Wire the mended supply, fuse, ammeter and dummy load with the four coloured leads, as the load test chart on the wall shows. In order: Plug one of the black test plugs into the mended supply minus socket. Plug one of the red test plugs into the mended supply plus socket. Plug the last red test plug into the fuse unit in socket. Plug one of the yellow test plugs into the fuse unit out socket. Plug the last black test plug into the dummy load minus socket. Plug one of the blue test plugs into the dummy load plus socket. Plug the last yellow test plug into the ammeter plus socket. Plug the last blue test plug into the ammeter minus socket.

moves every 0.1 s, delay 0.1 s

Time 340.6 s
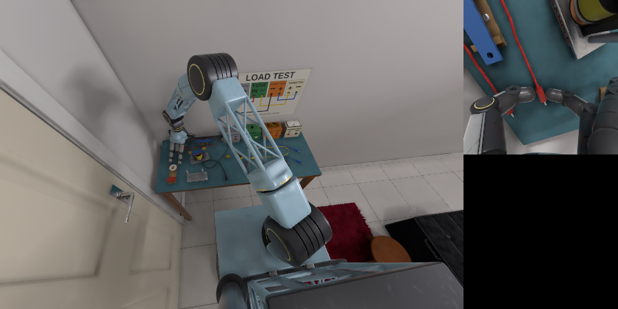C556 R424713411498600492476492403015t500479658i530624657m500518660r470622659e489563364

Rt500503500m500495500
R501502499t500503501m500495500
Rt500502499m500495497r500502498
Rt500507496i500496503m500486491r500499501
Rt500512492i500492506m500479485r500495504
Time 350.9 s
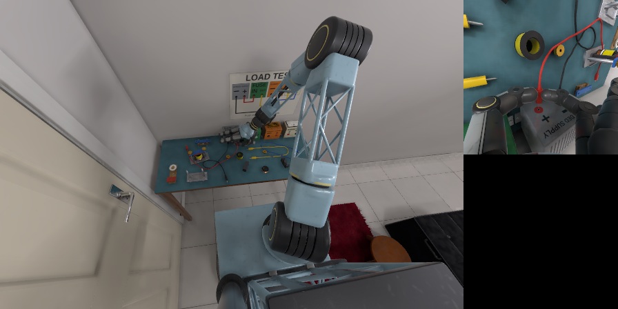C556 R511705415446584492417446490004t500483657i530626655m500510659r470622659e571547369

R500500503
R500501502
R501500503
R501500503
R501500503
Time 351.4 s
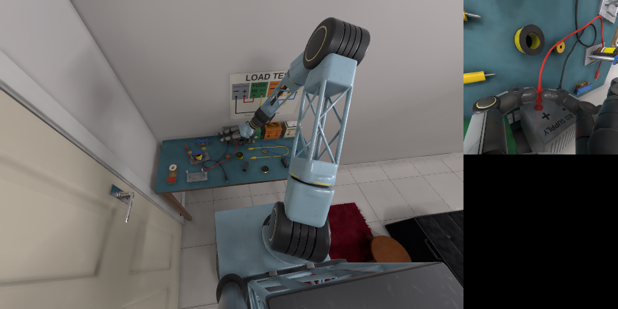C556 R511705417446584492417445490004t500483657i530626655m500510659r470622659e570547370

R501501502
R501501503
R501500503
R501500503
R501500504
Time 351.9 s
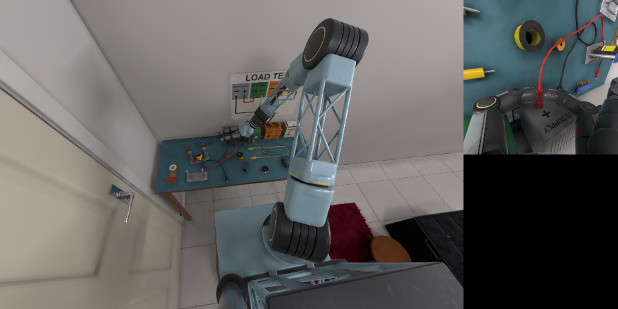C556 R511705418446584491417445490004t500483657i530626655m500510659r470622659e570548370

R501500504
R501500504
R501500504
R501500505
R501501500
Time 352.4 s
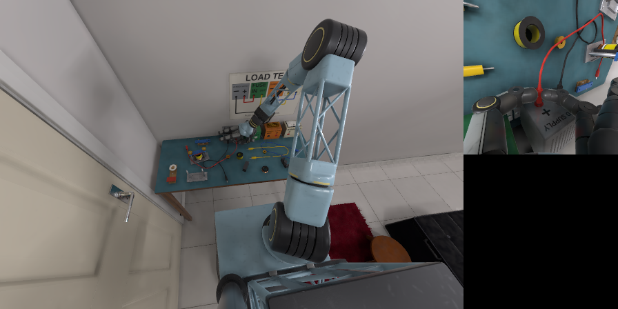C556 R510705419446584491417445490004t500483657i530626655m500510659r470622659e569548371

R501500499
hold
hold
hold
hold
Rt500510494m500484490r500504497
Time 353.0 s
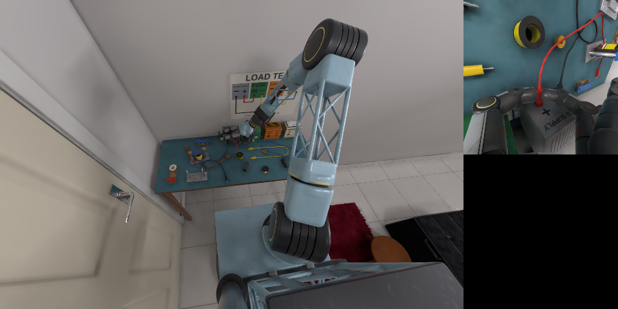C556 R510705419446584492417446490004t500483657i530626655m500510659r470622659e569548370

Rt500503499m500495498r500501499
Rt500499500m500500501r500499501
Rm500501500
Rt500499499
Rt500499500m500501499
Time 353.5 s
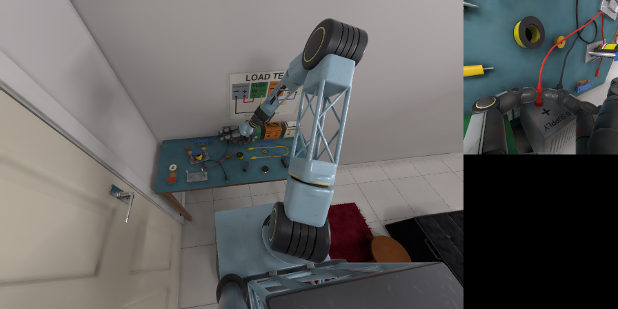C556 R510705419446584492417446490008t500481657i530626655m500512660r470622659e569548370

Rt500497500m500502499
Rt500497500
Rt500498500m500502500
Rt500501500i500499501m500503500r500501499
R501502499m500503501r500502498
R500505496t500502501
R499507494i500499501
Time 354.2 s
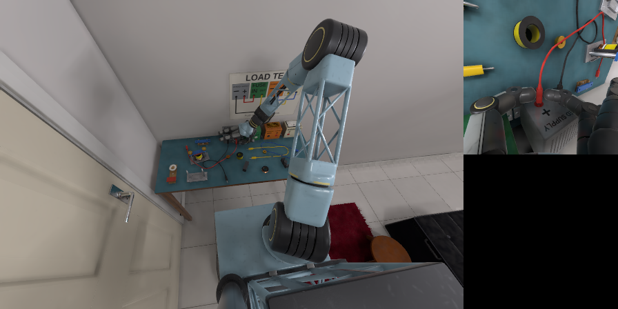C556 R510706418446584492417446490013t500480657i530626656m500516660r470622660e570549371

Rr500503497
R500503498
R501501499r500504496
hold
Rr500503497
Rt500504500m500496500
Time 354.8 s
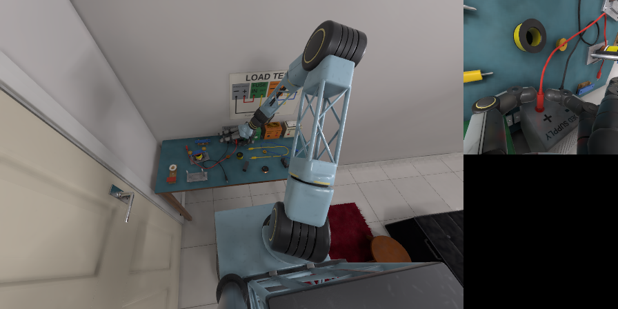C556 R510707417446584492417445490012t500481658i530625657m500516660r470622660e570549371

Rt500505500m500495500
Rt500505500m500495500
Rt500503498i500499501m500495497r500503498
Rt500508494i500496504m500485490r500499500
Rt500513490i500492507m500477484r500495504
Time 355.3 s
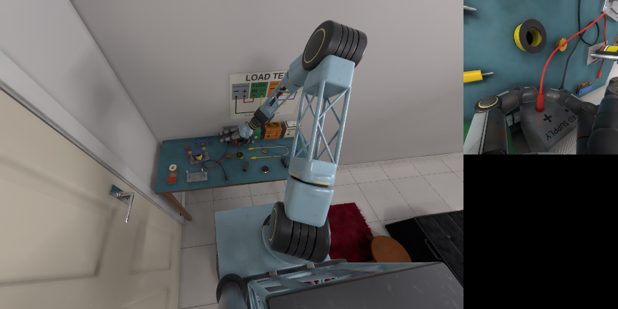C556 R510707417446584492417445490007t500484658i530624658m500514660r470622660e570549371

Rt500514491i500491507m500477485r500492506
Rt500514492i500492507m500477486r500492506
Ri500492506r500492506
Ri500492505r500492506
Ri500492505
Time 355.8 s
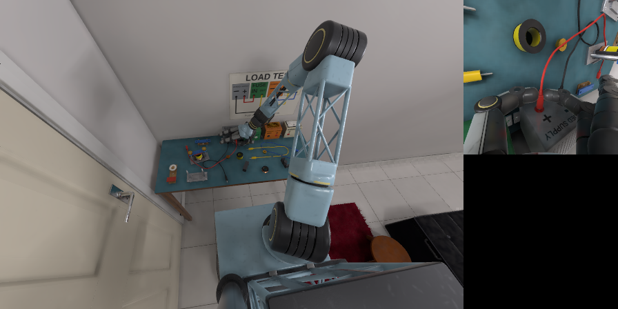C556 R510707417446584492417445489005t500485657i530610668m500513659r470616664e570549371

R501501500499500500500
Ri500493504r500492506
hold
Ri500511493r500507494
Ri500514491r500511491
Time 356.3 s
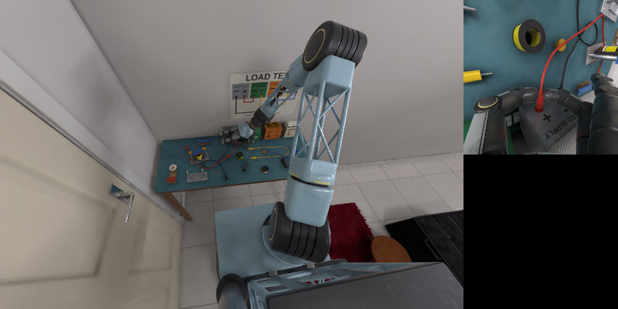C556 R510707417445583491417445490005t500485657i530604672m500513659r470617664e570550371

Ri500514490r500511490
Ri500510492r500509492
Ri500510491r500502498
Ri500508493r500499501
hold
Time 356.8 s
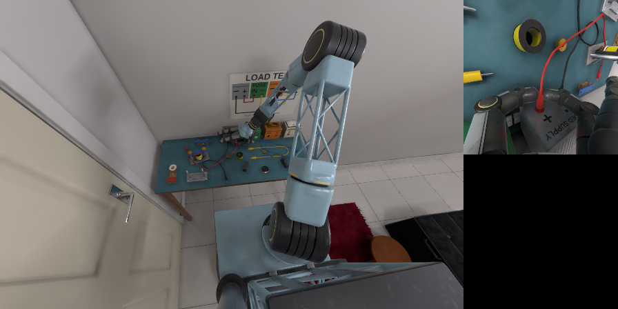C556 R510707417446584491417445490005t500485657i530623658m500513659r470628654e570549371

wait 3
R501500501
R501500502
R501500503
R500500504
R500500505
R500500506
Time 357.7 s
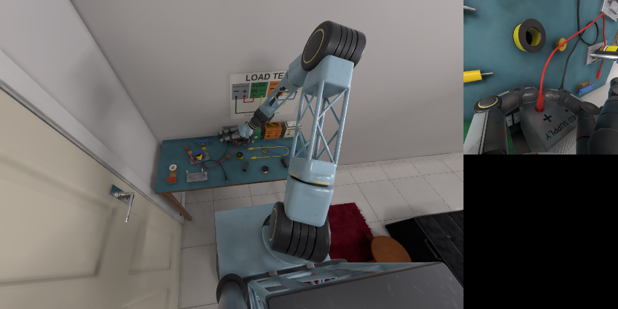C556 R510707418446584491417445490005t500485657i530626656m500513659r470626656e570550372

R500500506
R500500507
R500500508
R500500508
R500500507
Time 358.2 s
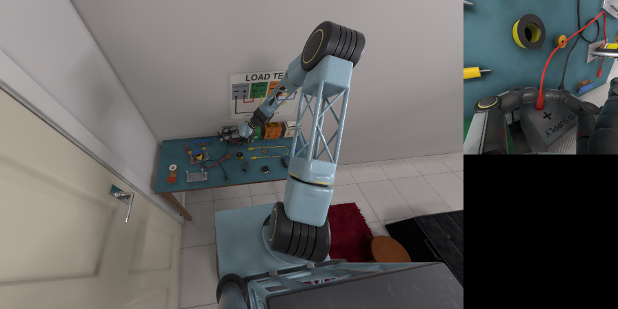C556 R510707419446584492417446490005t500485657i530626656m500513659r470626656e569550372

R500500507
R500500506
R500500504
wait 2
Rt500511494m500482490
Rt500504498m500493497
Rt500499500m500499500
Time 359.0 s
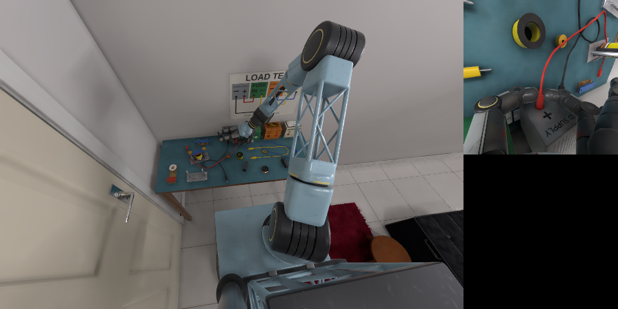C556 R510707419446584492417446490005t500484657i530626656m500513659r470626656e569550372

Rm500500499
Rt500500499m500500499
Rt500500499m500501499
Rt500498499m500503499
Rt500494500m500507500
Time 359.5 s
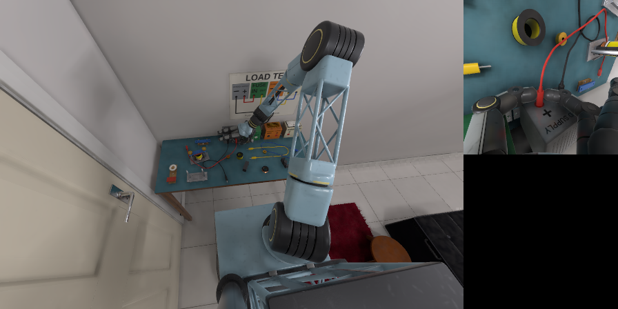C556 R510707420446584492416446490010t500482658i530626656m500515659r470626656e569550372

Rt500492501i500499501m500507501r500499501
Rt500494500
Rt500498500
hold
hold
hold
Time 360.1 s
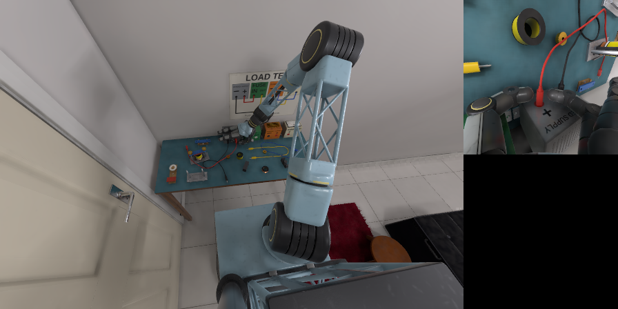C556 R510707420447584492416446490024t500475658i530625657m500522660r470625657e569550372

hold
Re509501499
Re519504499
Re524506498
R501501499e524506498
Re524507498
Re524507498
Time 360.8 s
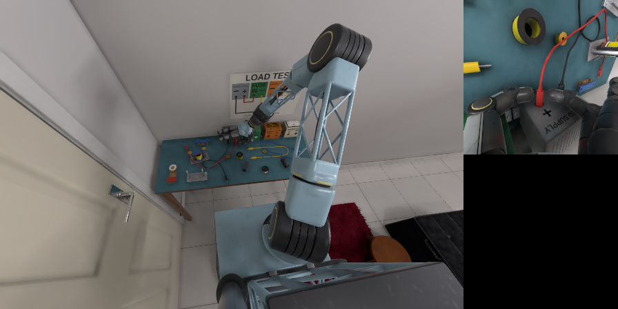C556 R510707420447584491416446490024t500475658i530625657m500522660r470625657e579552372

Re524508498
Re523508497
Re523509497
Re523509497
Re522509497
